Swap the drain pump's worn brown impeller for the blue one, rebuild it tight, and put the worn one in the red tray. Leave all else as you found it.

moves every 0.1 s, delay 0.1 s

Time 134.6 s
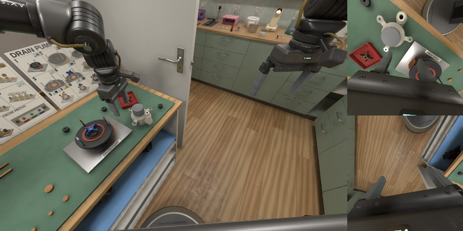C548 R577564332500600500400500496110e620490286 L453598353500600499470499405068e409507315

L518513516501516499500
L506508507501507500500
hold
hold
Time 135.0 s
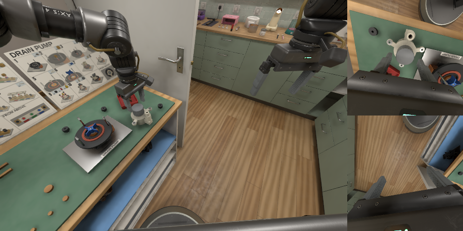C548 R577564332500600500400500496110e620490286 L463603360500600500445499417068e420510319

L500500500
hold
hold
hold
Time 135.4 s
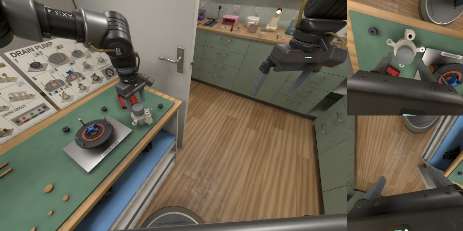C548 R577564332500600500400500496110e620490286 L463603361500600500445500417068e421510320

L500506500
L501513500
L501517500
L501516500
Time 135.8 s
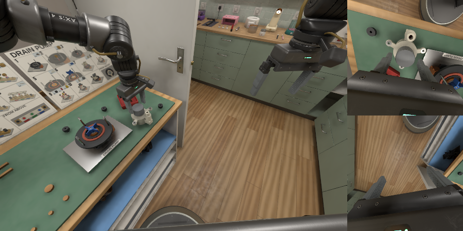C548 R577564332500600500400500496110e620490286 L463606361500600500445500417068e421512321

L500512500
L500507499
L500504500
hold
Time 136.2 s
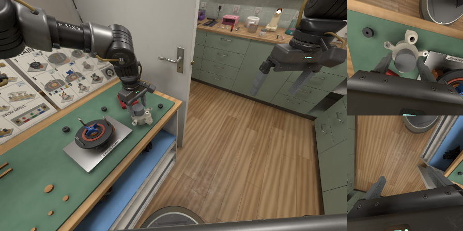C548 R577564332500600500400500496110e620490286 L463610361500600500445500417068e421515322

L500501500
hold
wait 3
L499500499500500499476
hold
